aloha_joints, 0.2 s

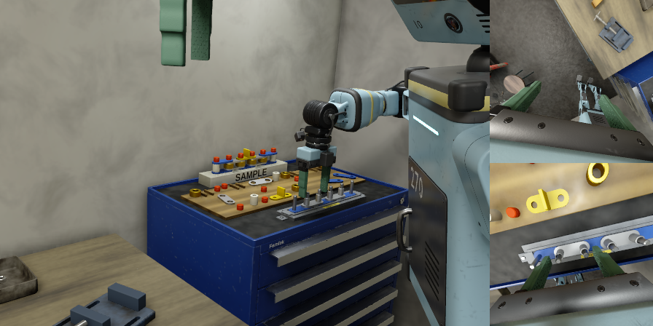R joints 89 96 -88 134 -94 84 -99, 259 -417 1017, 0 0 -100, -67 -74 0, 78. L joints -19 146 40 67 136 -106 16, 440 362 1399, 0 0 -100, 0 -100 0, 110. Torso joints 515. Base. Camera 331 850 1418, 9 -96 -26, -99 -11 6
[-0.326, 2.546, 0.703, 1.163, 2.366, -1.851, 0.284, 1.00, 1.546, 1.672, -1.529, 2.347, -1.642, 1.471, -1.729, 0.71, 0.515, 0.000, 0.000, 0.000]

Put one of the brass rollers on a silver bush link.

[-0.328, 2.548, 0.703, 1.160, 2.366, -1.851, 0.282, 1.00, 1.585, 1.635, -1.463, 2.307, -1.574, 1.551, -1.666, 0.42, 0.515, 0.000, 0.000, 0.000]
